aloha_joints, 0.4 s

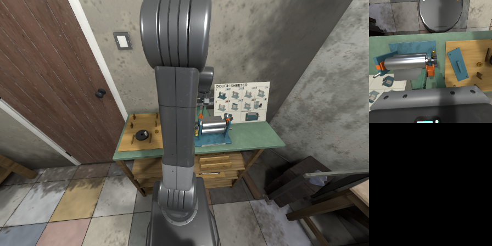R joints 12 20 94 0 66 -15, 445 -150 226, 0 0 -100, -4 100 0, 20. Torso joints 459. Base. Head -5 44. Camera -87 -8 684, 71 -7 -70, -9 -100 0
[0.216, 0.343, 1.646, 0.004, 1.149, -0.257, 0.18, 0.459, 0.000, 0.000, 0.000, -0.092, 0.775]

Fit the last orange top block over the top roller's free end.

[0.225, 0.346, 1.642, 0.005, 1.148, -0.250, 0.00, 0.460, 0.000, 0.000, 0.000, -0.092, 0.775]
